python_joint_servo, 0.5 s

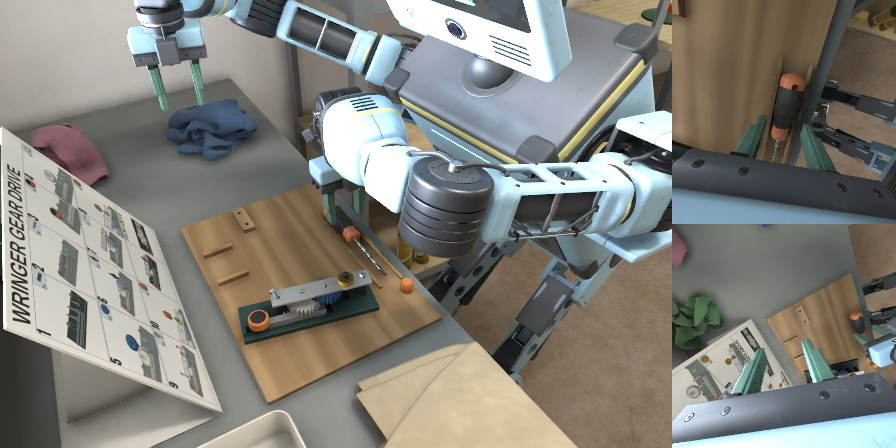R joints 154 45 -89 79 108 -115 -31, 539 -320 1076, 0 0 -100, -94 35 0, 50. L joints 137 -9 -91 98 102 -86 11, 344 -130 860, 0 0 -100, -100 9 0, 48. Torso joints 283. Base. Camera 766 515 1466, -41 -66 -64, -83 56 -4
right.servo_j([2.691, 0.788, -1.547, 1.381, 1.878, -2.015, -0.548])
right.gripper.move(0.050)
left.servo_j([2.390, -0.151, -1.589, 1.715, 1.772, -1.495, 0.191])
left.gripper.move(0.048)
torso.move(0.283)
base.move(0.000, 0.000, 0.000)

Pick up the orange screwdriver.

right.servo_j([2.691, 0.787, -1.546, 1.382, 1.879, -2.014, -0.545])
left.servo_j([2.347, -0.150, -1.632, 1.729, 1.723, -1.462, 0.200])
